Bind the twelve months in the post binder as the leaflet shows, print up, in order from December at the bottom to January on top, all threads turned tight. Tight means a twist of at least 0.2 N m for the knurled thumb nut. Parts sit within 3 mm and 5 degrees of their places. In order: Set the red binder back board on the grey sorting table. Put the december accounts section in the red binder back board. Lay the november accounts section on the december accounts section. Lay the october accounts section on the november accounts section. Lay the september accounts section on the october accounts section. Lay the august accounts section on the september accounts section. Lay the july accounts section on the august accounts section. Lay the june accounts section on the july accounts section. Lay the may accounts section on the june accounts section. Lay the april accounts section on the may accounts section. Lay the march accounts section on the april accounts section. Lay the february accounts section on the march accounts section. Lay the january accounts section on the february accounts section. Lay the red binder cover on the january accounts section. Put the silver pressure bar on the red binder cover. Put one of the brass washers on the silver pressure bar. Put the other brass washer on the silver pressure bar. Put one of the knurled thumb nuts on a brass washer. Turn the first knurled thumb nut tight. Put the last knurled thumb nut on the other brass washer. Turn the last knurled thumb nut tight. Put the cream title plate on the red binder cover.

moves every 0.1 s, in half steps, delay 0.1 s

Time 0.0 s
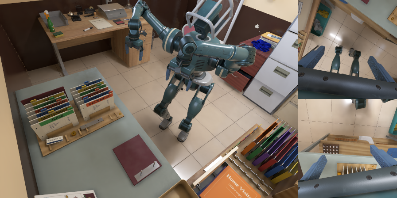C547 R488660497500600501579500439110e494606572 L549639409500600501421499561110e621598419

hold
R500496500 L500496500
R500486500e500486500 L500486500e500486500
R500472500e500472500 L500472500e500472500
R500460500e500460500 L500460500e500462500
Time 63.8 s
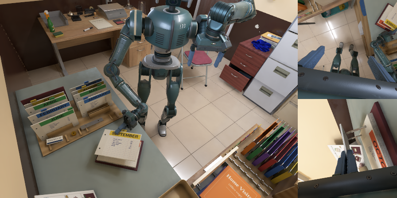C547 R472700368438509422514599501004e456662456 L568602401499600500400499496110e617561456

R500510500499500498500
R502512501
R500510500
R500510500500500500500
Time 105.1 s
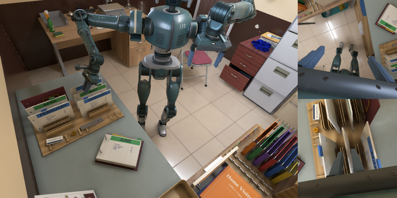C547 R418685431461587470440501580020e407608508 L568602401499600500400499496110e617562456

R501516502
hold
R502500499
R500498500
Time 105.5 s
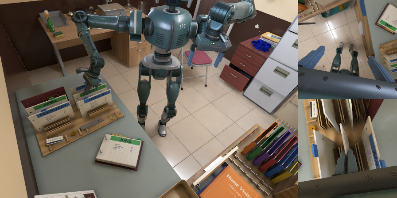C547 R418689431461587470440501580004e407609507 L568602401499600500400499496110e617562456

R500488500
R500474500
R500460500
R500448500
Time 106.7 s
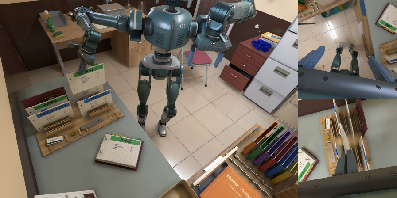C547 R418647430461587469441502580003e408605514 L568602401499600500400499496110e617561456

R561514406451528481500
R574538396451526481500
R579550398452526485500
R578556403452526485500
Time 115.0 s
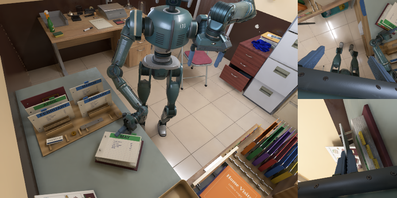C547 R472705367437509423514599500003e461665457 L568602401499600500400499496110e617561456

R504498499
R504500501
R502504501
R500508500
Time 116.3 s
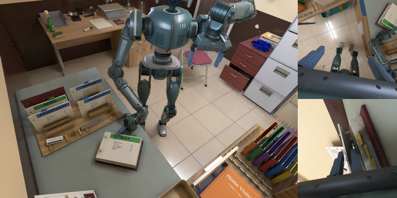C547 R472706367436509423514599500023e462665457 L568602401499600500400499496110e617561456

hold
R511500509
R534498524
R554496535
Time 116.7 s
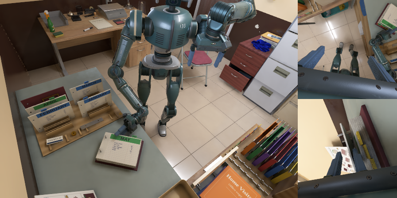C547 R473706368436509423514599500027e462665457 L568602401499600500400499496110e617561456

R566494542
R549488534509496502500e500502500
R513480517525490507500
R472470504541486511493
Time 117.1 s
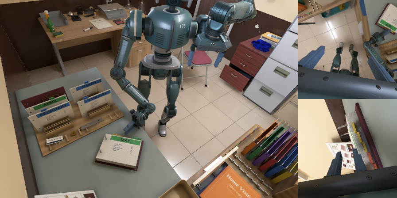C547 R485705375437511423514599503027e464667458 L568602401499600500400499496110e617561456

R442462502550480515500
R419456506554476516500
R402454513556476515500e380416526
R392454516554476516500e389408534
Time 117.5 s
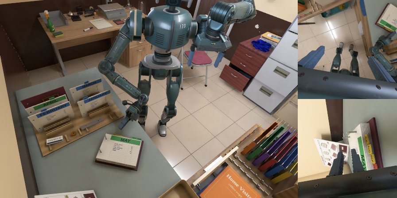C547 R474697377446532422501593538020e444657460 L568602401499600500400499496110e617562456

R386456516552476514500
R381458519549478513500
R379462522545480512500
R376464523541480511500
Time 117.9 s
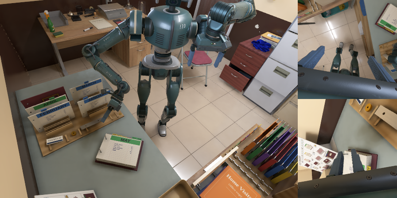C547 R450688381455556430482571568020e423638469 L568602401499600500400499496110e617562456

R374466523540480509500
R374468525538480510500
R377472527536482509500
R373474530534484509500
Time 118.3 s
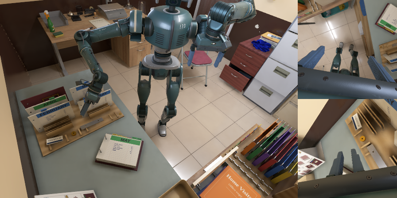C547 R424680386459571442466547581020e413624482 L568602401499600500400499496110e617562456

R373476530532484510500
R374480532529482508500
R374484532527484509500
R374488534527484509500
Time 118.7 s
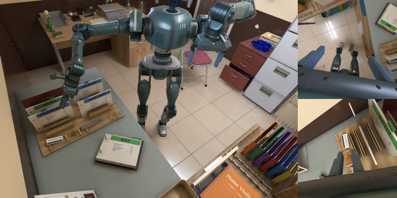C547 R397675392461580455453525585020e410618490 L568602401499600500400499496110e617562456

R380492532525486507500
R398502529523486506500
R418512525521488507500
R447512519516490506500
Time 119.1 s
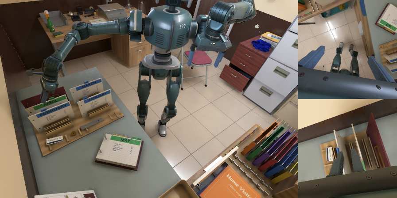C547 R371673398461585466444507582020e410617490 L568602401499600500400499496110e617562456

R476506509
hold
hold
hold
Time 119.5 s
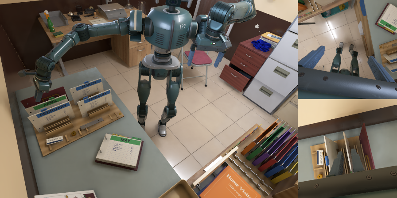C547 R364675401460587470440500580020e410618487 L568602401499600500400499496110e617562456

R499522496
R498544494
R500554494498500501500e504508486
R499548498
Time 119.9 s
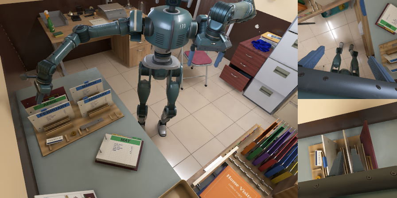C547 R364681400460587470440500580020e411620486 L568602401499600500400499496110e617562456

R500538500
R502530501500500500480
R500516500
hold
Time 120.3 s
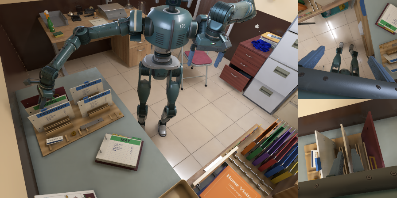C547 R364689400460586469440501580020e412621484 L568602401499600500400499496110e617561456

hold
hold
hold
hold
hold
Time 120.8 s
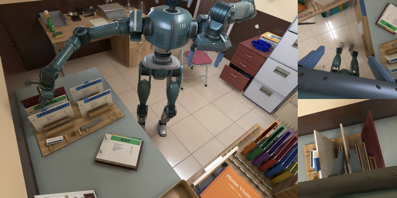C547 R364689400460586469440501580011e412622484 L568602401499600500400499496110e617561456

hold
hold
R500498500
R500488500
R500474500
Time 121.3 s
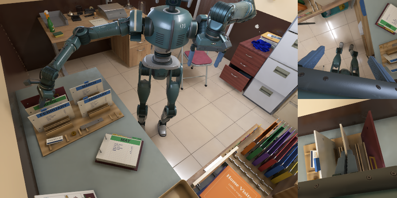C547 R364689400460586469440501580003e412621484 L568602401499600500400499496110e617561456

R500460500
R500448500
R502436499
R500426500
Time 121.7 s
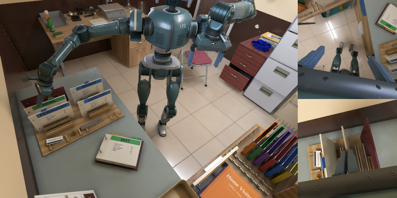C547 R364681400460586469440501580004e411619486 L568602401499600500400499496110e617561456

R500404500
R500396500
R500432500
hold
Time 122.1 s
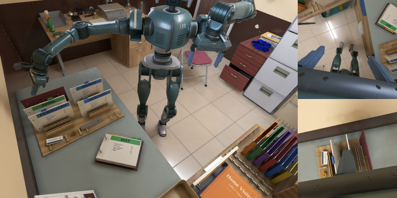C547 R364661400460586469440501580000e410615488 L568602401499600500400499496110e617561456

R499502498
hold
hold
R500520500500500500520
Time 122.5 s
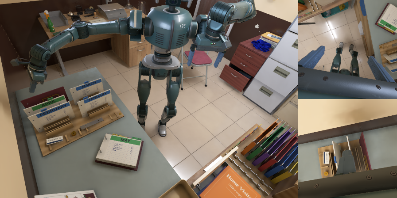C547 R364659400460586469440501580000e410615487 L568602401499600500400499496110e617561456

R500544500
R500556500
R500556500
R500550500499500498500
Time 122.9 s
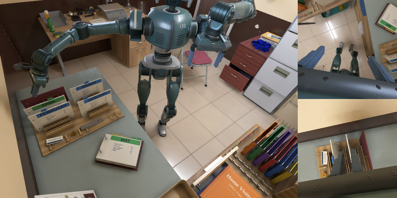C547 R364666400460586469440501580020e410616487 L568602401499600500400499496110e617561456

R500540500
R500522500
hold
R502500499
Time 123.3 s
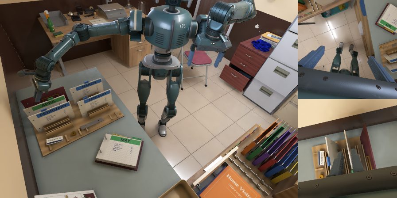C547 R364675400461587469440501580020e410618487 L568602401499600500400499496110e617561456

hold
R498504501
R493522498
R490542493
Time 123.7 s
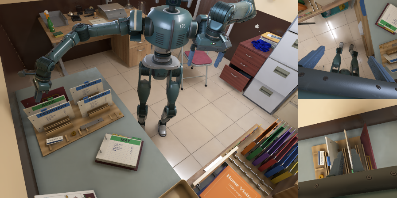C547 R364675400461587469440501580020e410618487 L568602401499600500400499496110e617561456

R492552494
R497548497
R500538500
R500528500500500500480
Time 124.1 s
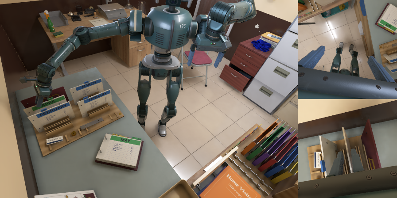C547 R363685398461587469440501580020e412622483 L568602401499600500400499496110e617561456

R501518502
hold
hold
hold
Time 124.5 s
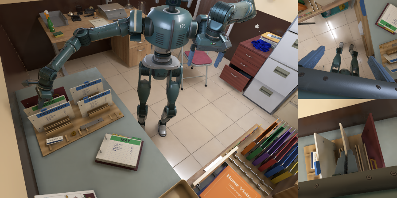C547 R363689399461587469440501580004e412623483 L568602401499600500400499496110e617561456

hold
R499496498
R499486498
R500472500
R500460500
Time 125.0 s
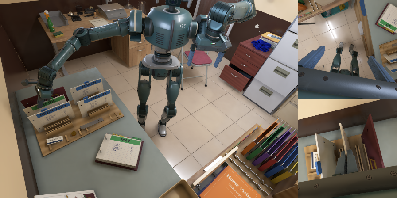C547 R363687398460587470440501580003e412623483 L568602401499600500400499496110e617561456

R500450500
R502436499
R500422500
R500400500
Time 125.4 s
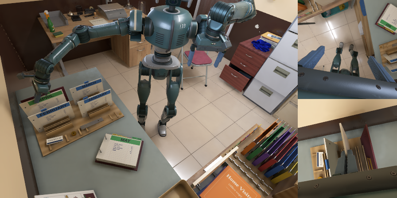C547 R363675398461587469440501580003e411620485 L568602401499600500400499496110e617561456

R500382500
R502370499
R510374497498502499500
R548414484484510494500
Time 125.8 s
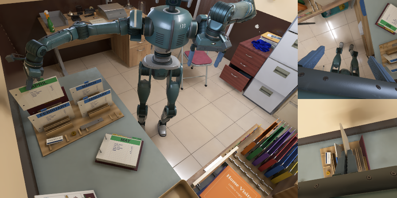C547 R363650399461587469440501580003e411615485 L568602401499600500400499496110e617561456

R591456470469518492500
R619496464467520493500
R626518462468516490500
R630532461470516490500e496502507
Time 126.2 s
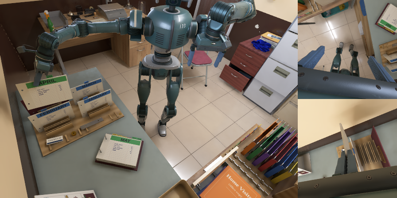C547 R382642393460581457450521584003e410613489 L568602401499600500400499496110e617561456

R626538462470516490500e501504496
R623540463468516490500
R623544463468516490500
R621548466466516491500
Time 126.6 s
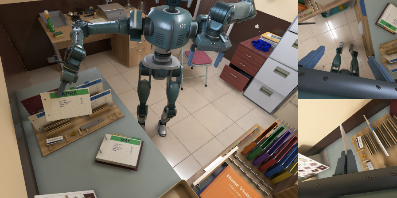C547 R409650385459572444463543582003e410615488 L568602401499600500400499496110e617561456

R619552466466516489500
R617556467463518488500
R613558466461518488500
R612562468457520489500
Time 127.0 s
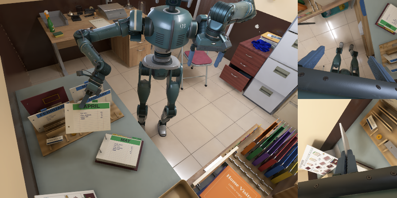C547 R435661378457559432477566572003e414623478 L568602401499600500400499496110e617561456

R606566470455520488500e561574435
R604572472452522485500e574580437
R597574475450522485500e586586444
R585576478448522486500
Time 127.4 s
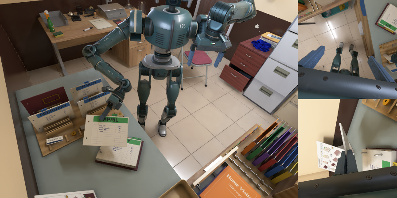C547 R457676371450539423494587548003e427639464 L568602401499600500400499496110e617561456

R572576482448522484500
R551566490454518486500
R534556495463514488500
R516544498470512490500
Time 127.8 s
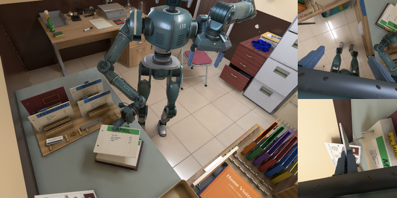C547 R471691368441517421509598515003e447656457 L568602401499600500400499496110e617561456

R508534498477510492500
R502518499
R500506500
hold
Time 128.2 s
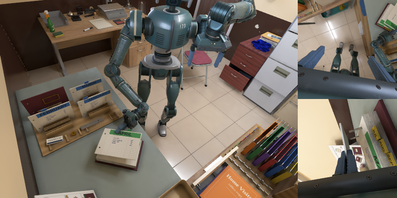C547 R472697368437510423514599501003e457663457 L568602401499600500400499496110e617561456

R500500500498500501500
hold
hold
hold
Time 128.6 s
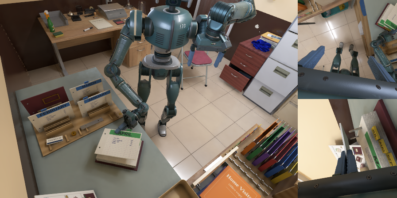C547 R472697368437509423514599501003e457663457 L568602401499600500400499496110e617562456

R500502500
R499506498
R501508498
R501506498
R501508498
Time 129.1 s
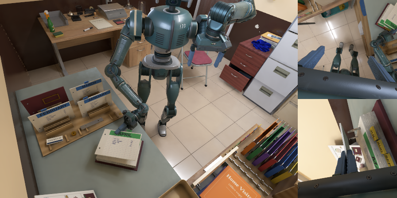C547 R472699367437509423514599501003e458663457 L568602401499600500400499496110e617562456

R500510500
R500510500
R500510500
R500510500
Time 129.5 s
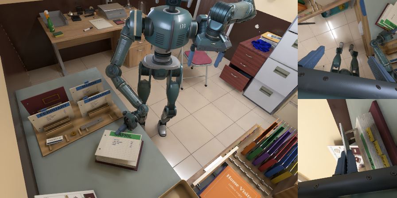C547 R472701367437509423514599501003e459664457 L568602401499600500400499496110e617562456

R502510499
R502510499
R500510500
R501510502
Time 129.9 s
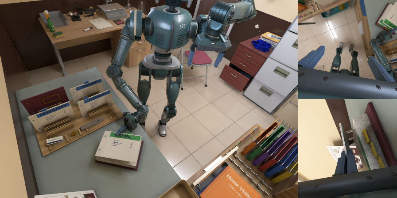C547 R472703367437509423514599501003e460664457 L568602401499600500400499496110e617561456

R502510499
R502512499
R502512499
R500508500
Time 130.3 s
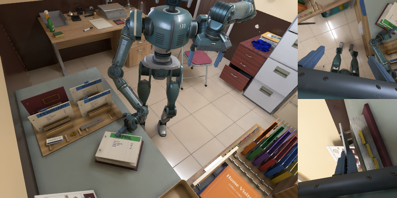C547 R472705367436508423513599500003e462665457 L568602401499600500400499496110e617561456

R500508500
hold
hold
R501500502
R501494504
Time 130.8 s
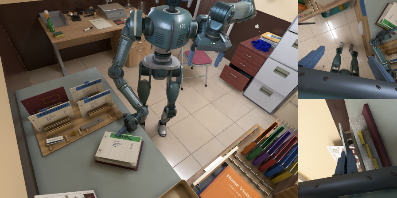C547 R472705367436508423512599500003e462665457 L568602402499600500400499496110e617561456

R500494500501500496500
R501498496
R501504498
R502510501
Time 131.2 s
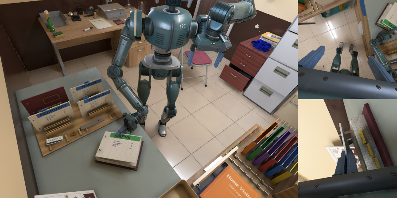C547 R472704367436510423514599501003e461665457 L568602401499600500400499496110e617562456

hold
R501510502
hold
hold
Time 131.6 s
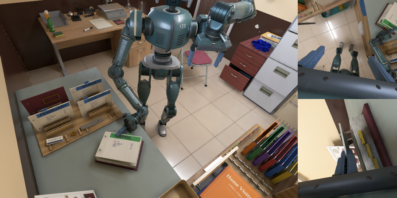C547 R472705367436508423513599500003e462665457 L568602401499600500400499496110e617561456

R502500501e496494495
R504496501
R504494501
R503496503
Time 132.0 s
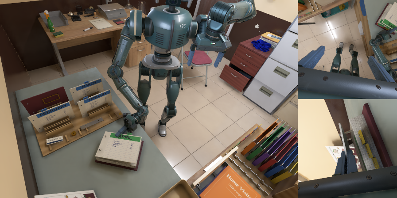C547 R472705367436509423514599500003e461664456 L568602401499600500400499496110e617561456

R501498504
R499498502
hold
R498498499
